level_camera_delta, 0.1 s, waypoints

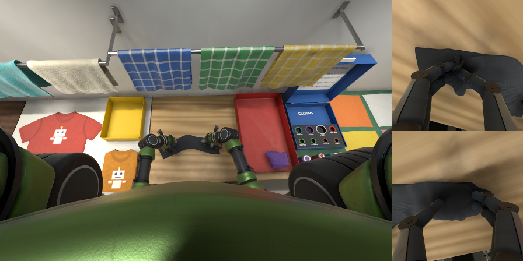R 95 933 265, 2 100 0, 98 -2 -21, 53, tips 0 -35 146, 12 35 146, -12 34 146. L -155 932 253, 5 100 2, 87 -5 50, 1, tips 0 6 142, 12 -13 145, -12 -11 145. Base. Head 0 69. Camera 956, 0 93 36, 100 0 0

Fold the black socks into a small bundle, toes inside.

R500505500500501501501t500500500i500500500m500501500 L499500499500500500499t500489495i500511496m500511496 B500500500 E501499
